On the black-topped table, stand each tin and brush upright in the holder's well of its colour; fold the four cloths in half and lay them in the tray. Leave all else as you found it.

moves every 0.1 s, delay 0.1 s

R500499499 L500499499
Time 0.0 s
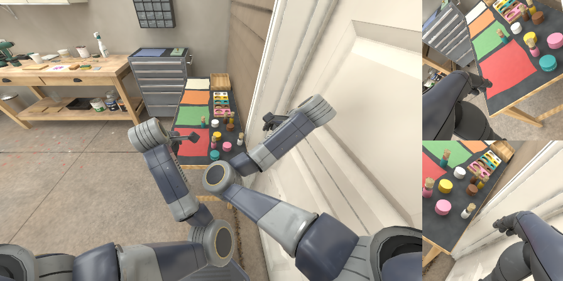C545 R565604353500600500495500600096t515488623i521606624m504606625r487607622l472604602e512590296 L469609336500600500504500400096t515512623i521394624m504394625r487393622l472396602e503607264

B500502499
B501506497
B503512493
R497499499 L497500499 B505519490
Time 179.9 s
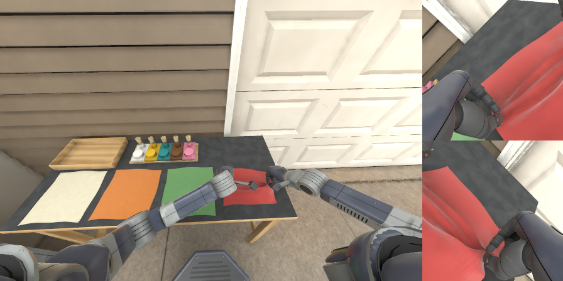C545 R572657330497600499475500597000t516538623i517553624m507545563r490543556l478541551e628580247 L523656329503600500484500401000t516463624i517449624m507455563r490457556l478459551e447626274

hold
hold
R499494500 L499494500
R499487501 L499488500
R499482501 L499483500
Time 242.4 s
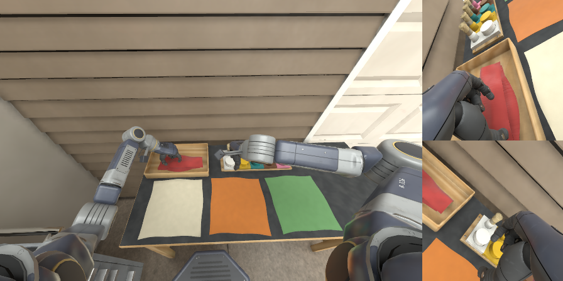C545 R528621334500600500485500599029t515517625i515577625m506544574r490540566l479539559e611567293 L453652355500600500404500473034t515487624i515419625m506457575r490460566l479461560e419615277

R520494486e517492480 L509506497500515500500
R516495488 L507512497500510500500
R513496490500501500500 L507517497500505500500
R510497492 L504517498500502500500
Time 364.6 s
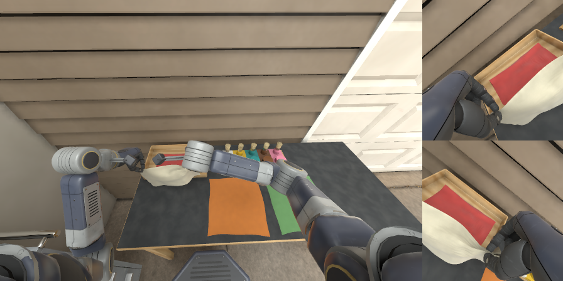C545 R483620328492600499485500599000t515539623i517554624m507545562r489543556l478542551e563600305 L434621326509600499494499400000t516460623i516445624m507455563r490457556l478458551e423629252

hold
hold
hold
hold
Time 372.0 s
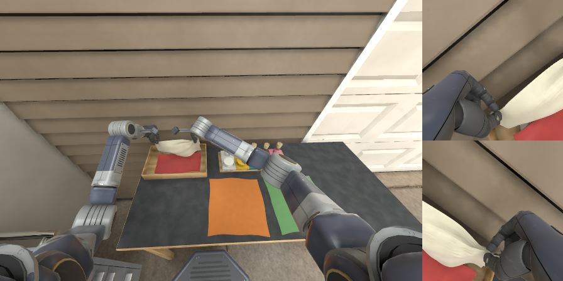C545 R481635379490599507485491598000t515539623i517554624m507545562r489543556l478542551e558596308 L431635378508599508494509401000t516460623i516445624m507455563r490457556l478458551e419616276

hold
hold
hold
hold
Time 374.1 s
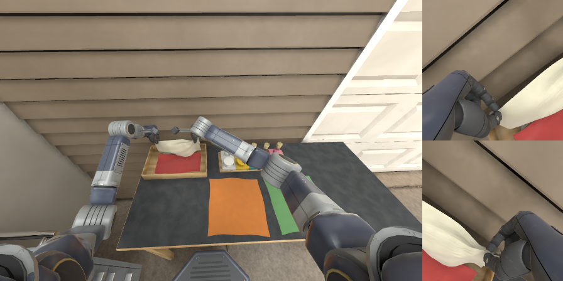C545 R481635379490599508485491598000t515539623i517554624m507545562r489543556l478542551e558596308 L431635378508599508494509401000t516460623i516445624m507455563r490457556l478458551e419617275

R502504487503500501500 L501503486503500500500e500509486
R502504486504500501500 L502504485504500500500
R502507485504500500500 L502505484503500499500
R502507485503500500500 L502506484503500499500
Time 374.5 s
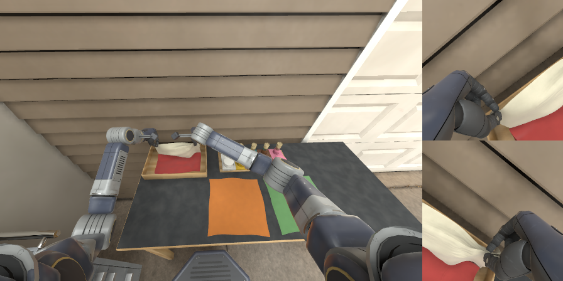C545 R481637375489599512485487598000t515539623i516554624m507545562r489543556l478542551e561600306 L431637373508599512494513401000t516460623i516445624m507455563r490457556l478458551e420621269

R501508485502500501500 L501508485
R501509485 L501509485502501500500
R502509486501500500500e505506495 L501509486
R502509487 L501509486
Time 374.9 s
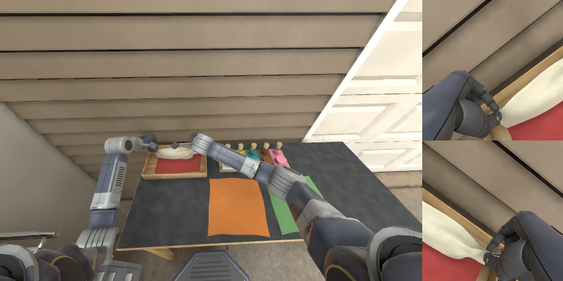C545 R482641369488598515485483597000t515539623i516554624m507545562r489543556l478542551e563605302 L432641367509598516494517402000t516460623i516445624m507455563r490457556l478458551e423626262

R501510488 L501509487
R501511488 L501510487
R501510488 L501511487
R501511488 L501511488
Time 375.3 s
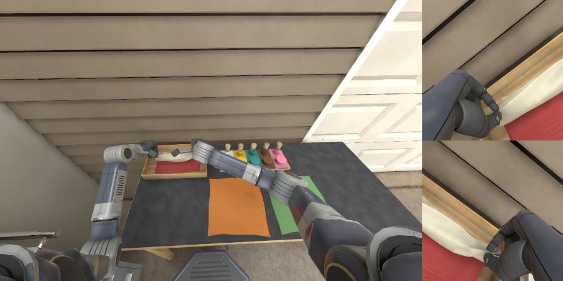C545 R482645364489598516485483597000t515539623i516554624m507545562r489543556l478542551e565608300 L432645361509598516494517402000t516460623i516445624m507455563r490457556l478458551e427629256

R501512489 L501512489
R501513490 L501513490
R501511491 L501512491
R501510492 L501510492
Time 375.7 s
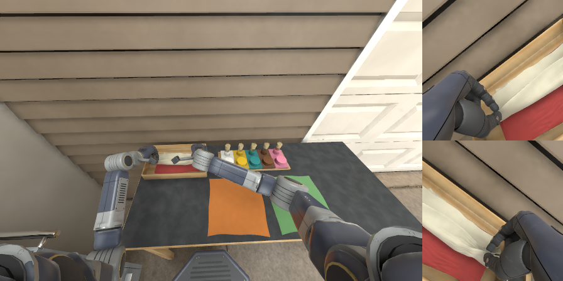C545 R482651359489598516485483597000t515539623i516554624m507545562r489543556l478542551e566612296 L432651357510598516494517402000t516460623i516445624m507455563r490457556l478458551e431632251

R501509494 L501509494
R501507496 L500507495
R501504498 L500504497
hold
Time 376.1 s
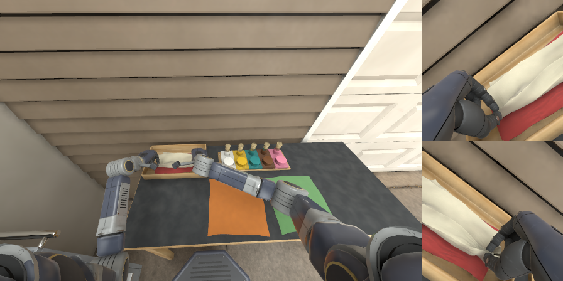C545 R482655357489598516485483597000t515539623i516554624m507545562r489543556l478542551e566614294 L432655354509598516494517402000t516460623i516445624m507455563r490457556l478458551e434633247

hold
hold
hold
hold
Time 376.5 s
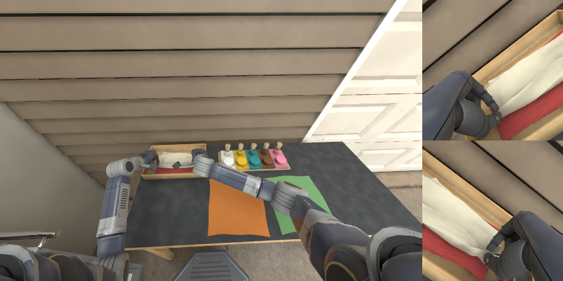C545 R482655357489598515485483597000t515539623i516554624m507545562r489543556l478542551e566614294 L432655354510598516494517402000t516460623i516445624m507455563r490457556l478458551e434633247

R500498499
hold
hold
hold
hold
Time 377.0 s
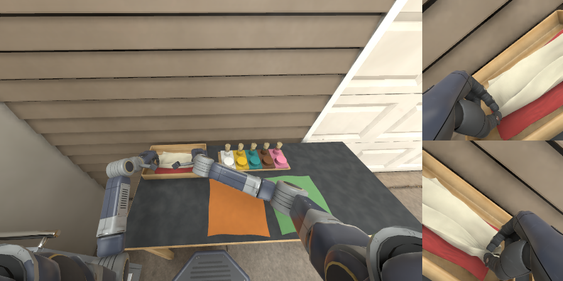C545 R482655357489598515485483597000t515539623i516554624m507545562r489543556l478542551e566614294 L432655354509598516494517402000t516460623i516445624m507455563r490457556l478458551e434633247

hold
hold
hold
hold
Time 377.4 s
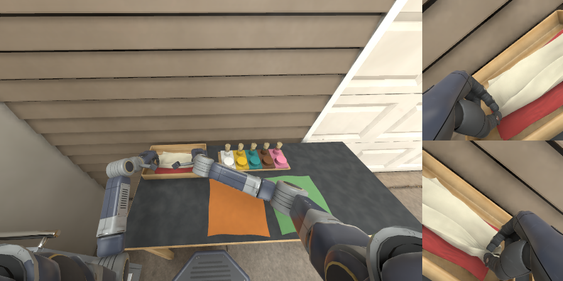C545 R482655357489598515485483597000t515539623i516554624m507545562r489543556l478542551e566614294 L432655354509598516494517402000t516460623i516445624m507455563r490457556l478458551e434633247

hold
hold
hold
hold
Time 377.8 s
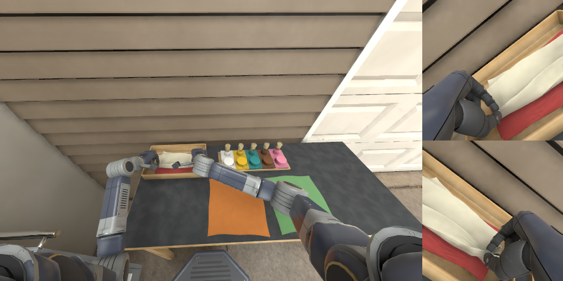C545 R482655357489598515485483597000t515539623i516554624m507545562r489543556l478542551e566614294 L432655354509598516494517402000t516460623i516445624m507455563r490457556l478458551e434633247

hold
hold
R501495502e501495505 L500494501
R500490505 L500490504
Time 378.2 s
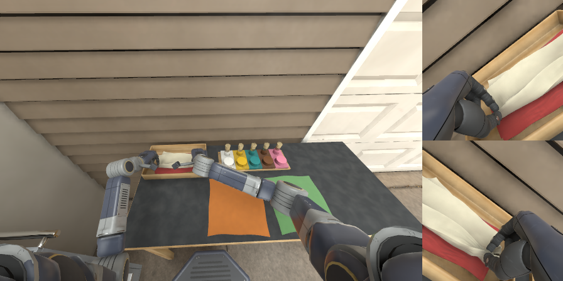C545 R482655357489598515485483597000t515539623i516554624m507545562r489543556l478542551e566614294 L432655354510598516494517402000t516460623i516445624m507455563r490457556l478458551e434633247

R500485507 L500486507
R500484508 L500484508
R500481510 L500482510
R499480512 L500481512
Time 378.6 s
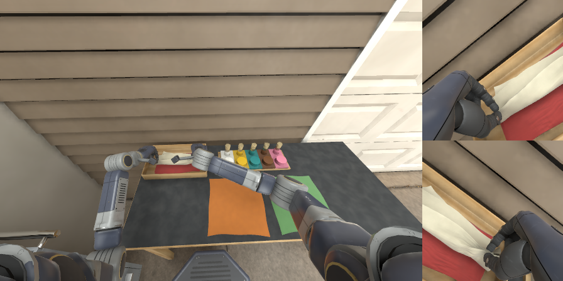C545 R482649361489598515485483597000t515539623i516554624m507545562r489543556l478542551e566611297 L432649358509598516494517402000t516460623i516445624m507455563r490457556l478458551e431631251

R498480515 L499480514
R498482516 L499481515
R498482516e495485512 L499482515e485488518
R498482517e495484512 L498482515
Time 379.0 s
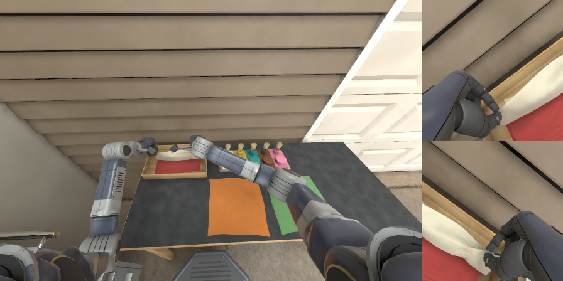C545 R481640368489598515485483597000t515539623i516554624m507545562r489543556l478542551e563604303 L431640365510598516494517402000t516460623i516445624m507455563r490457556l478458551e423626261

R498483518 L497483516
R497484518 L498484517
R497486518 L498485517
R498488517 L498486517
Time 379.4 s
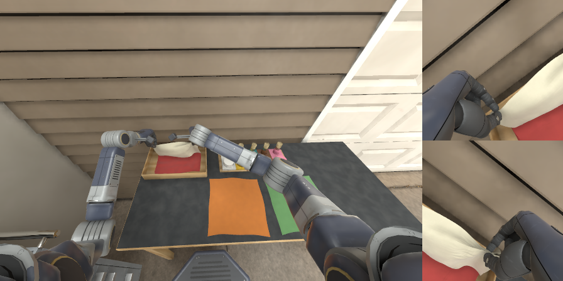C545 R479634376489598515485483597000t515539623i516554624m507545562r489543556l478542551e560599306 L430634372509598516494517402000t516460623i516445624m507455563r490457556l478458551e420622267

R498489515 L497488514501499500500
R499490512 L498490512
R499492509 L499492509
R500493507 L500494506
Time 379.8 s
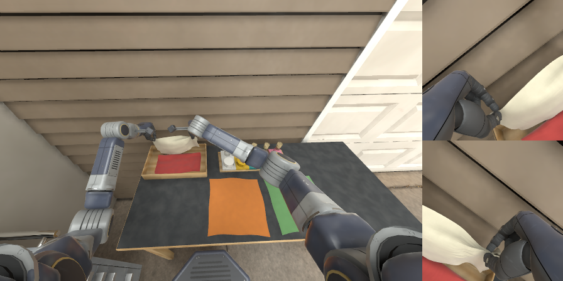C545 R478630382489598515485483597000t515539623i516554624m507545562r489543556l478542551e557595309 L428630378510598516495517402000t516460623i516445624m507455563r490457556l478458551e418617273

R500496503 L500496503
hold
hold
L501499498
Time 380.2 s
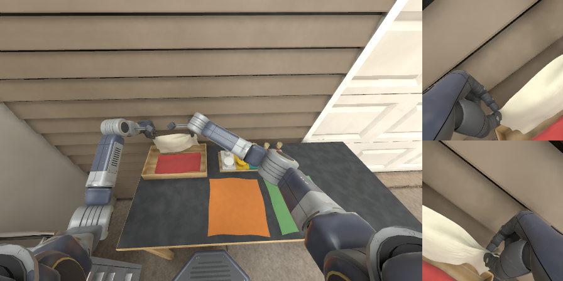C545 R478628384489598515485483597000t515539623i516554624m507545562r489543556l478542551e555593309 L428629380509598517494517402000t516460623i516445624m507455563r490457556l478458551e417615275

hold
hold
hold
hold
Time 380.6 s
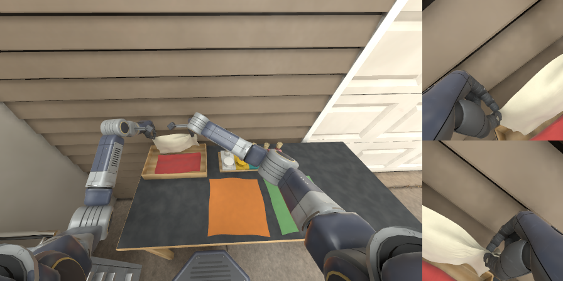C545 R478628384489598516485483597000t515539623i516554624m507545562r489543556l478542551e555593309 L428629380509598517495517402000t516460623i516445624m507455563r490457556l478458551e417616275

hold
hold
hold
hold
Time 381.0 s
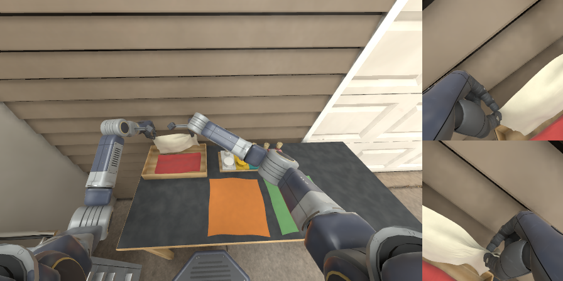C545 R478628384489598516485483597000t515539623i516554624m507545562r489543556l478542551e555593309 L428629380509598517495517402000t516460623i516445624m507455563r490457556l478458551e417616275

hold
hold
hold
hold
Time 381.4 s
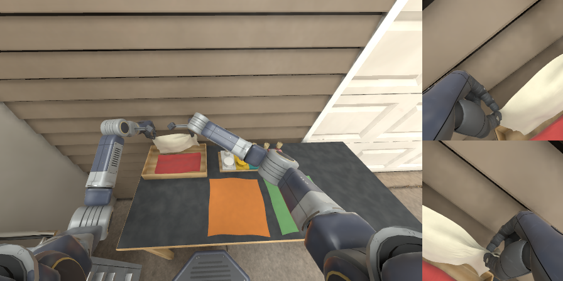C545 R478628384489598516485483597000t515539623i516554624m507545562r489543556l478542551e555593309 L428629380509598517495517402000t516460623i516445624m507455563r490457556l478458551e417616275

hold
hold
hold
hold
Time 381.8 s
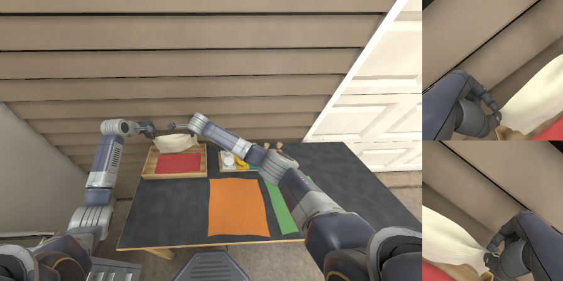C545 R478628384489598516485483597000t515539623i516554624m507545562r489543556l478542551e555593309 L428629380509598517495517402000t516460623i516445624m507455563r490457556l478458551e417616275

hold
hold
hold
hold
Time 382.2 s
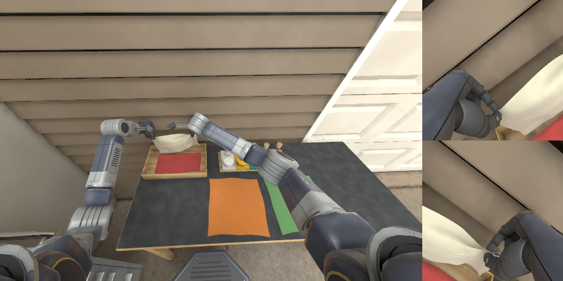C545 R478628384489598516485483597000t515539623i516554624m507545562r489543556l478542551e555593309 L428629380509598517495517402000t516460623i516445624m507455563r490457556l478458551e417616275

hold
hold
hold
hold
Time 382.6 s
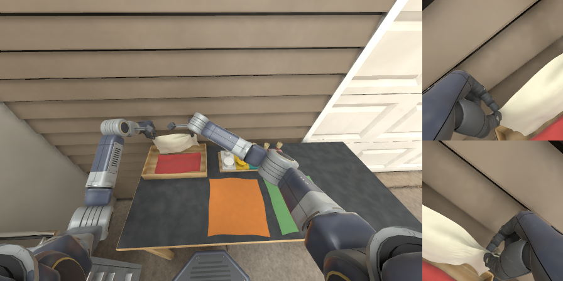C545 R478628384489598516485483597000t515539623i516554624m507545562r489543556l478542551e555593309 L428629380509598517495517402000t516460623i516445624m507455563r490457556l478458551e417616275

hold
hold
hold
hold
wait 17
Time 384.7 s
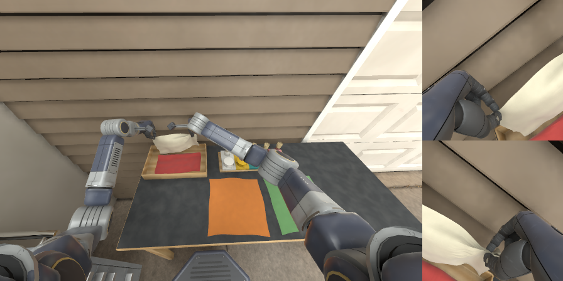C545 R478628384489598516485483597000t515539623i516554624m507545562r489543556l478542551e555593309 L428629380509598517495517402000t516460623i516445624m507455563r490457556l478458551e417616275

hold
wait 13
R501504499 L501503499
R502509499 L501508500
R504512499 L503512501
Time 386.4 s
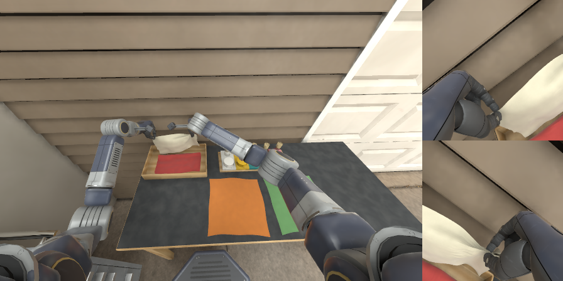C545 R478630384489598516485483597000t515539623i516554624m507545562r489543556l478542551e555594309 L428630380509598517495517402000t515460623i516446624m507455563r490457556l478458551e418616275

R506512499 L506512501
R510511499e507503498 L510510500
R512509497 L512508499
R511507493 L511508496
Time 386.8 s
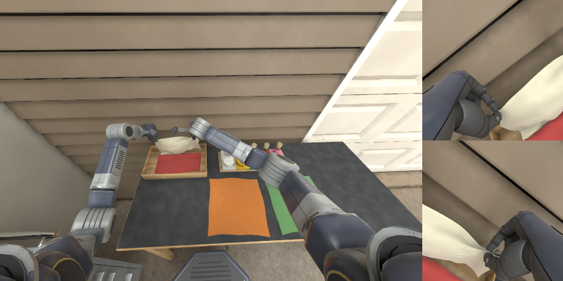C545 R480635384489598516485483597000t515539623i516554624m507545562r489543556l478542551e557596308 L430635380510598517495517402000t515460623i516446624m507455563r490457556l478458551e419617274

R508507489 L509508491
R505506487 L505506487
R503506485 L502505485
R502505485 L501505485
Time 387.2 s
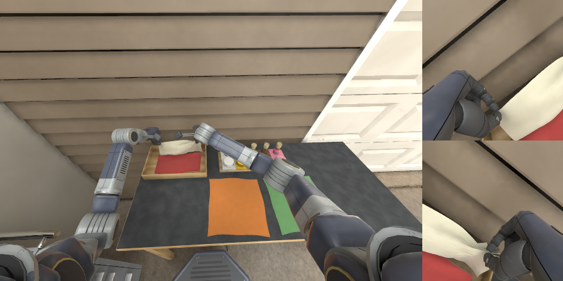C545 R483638380488598516485483597000t515539623i516554624m507545562r489543556l478542551e561600306 L433638377509598517495517402000t515460623i516446624m507455563r490457556l478458551e421621271

R501506484 L501505485
R502505485 L502505485
R502505485 L501505485
R501506485 L501506486
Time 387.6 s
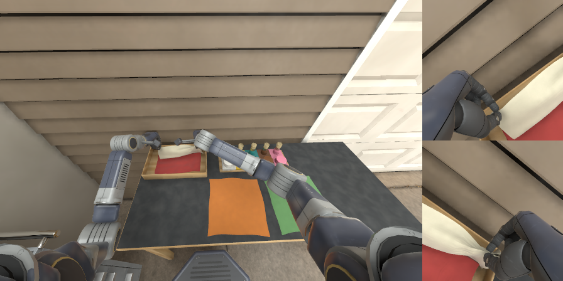C545 R484641374489598516485483597000t515539623i516554624m507545562r489543556l478542551e564604303 L434641371509598517495517402000t515460623i516446624m507455563r490457556l478458551e423624265

R501508485e504505495 L502508486
R501508486e505504496 L501509486
R501509487 L501509487
R501510487 L501509488
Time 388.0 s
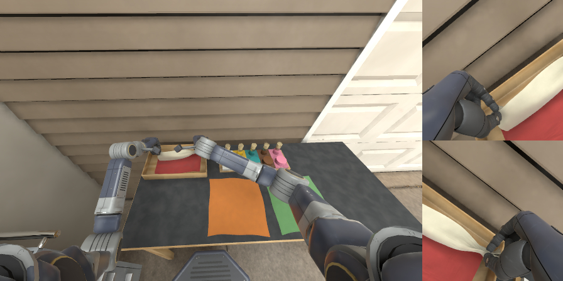C545 R484645367489598516485483597000t515539623i516554624m507545562r489543556l478542551e566607300 L434645365509598517495518402000t515460623i516446624m507455563r490457556l478458551e427629258

R501510488 L501510489
R501511489 L501511489
R501511490 L501511490
R501512490 L501511491
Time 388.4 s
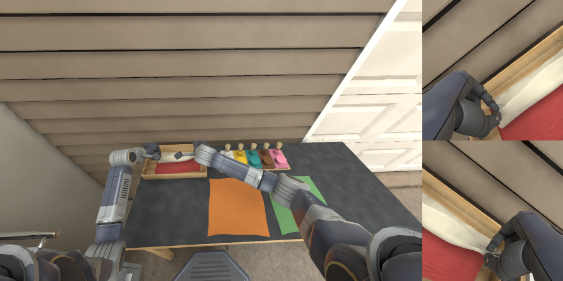C545 R484649363489598516485483597000t515539623i516554624m507545562r489543556l478542551e567610297 L434649361509598517495517402000t515460623i516446624m507455563r490457556l478458551e429630254

R501511492 L501511492
R501510493 L501509494
R501508495 L500507496
L500504497
